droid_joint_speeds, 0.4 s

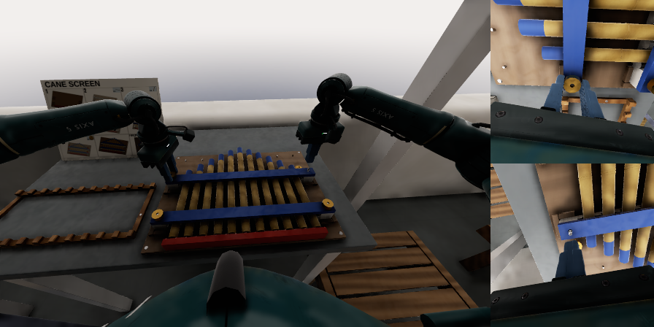R joints 85 47 -77 94 -93 99 -137, 494 -242 92, 0 1 -100, -6 100 1, 0. L joints 95 43 -95 97 -87 88 -47, 481 194 68, 0 0 -100, -98 19 0, 26. Torso joints 304. Base. Head -4 42. Camera 113 -6 427, 74 -6 -67, -8 -100 0

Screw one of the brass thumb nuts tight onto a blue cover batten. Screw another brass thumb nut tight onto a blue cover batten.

[0.00, 0.00, 0.00, 0.00, 0.00, 0.00, 0.00, 1.00, -0.03, 0.00, 0.04, 0.01, -0.03, 0.02, -2.20, 1.00, 0.003, 0.000, 0.000, 0.000, 0.00, 0.00]
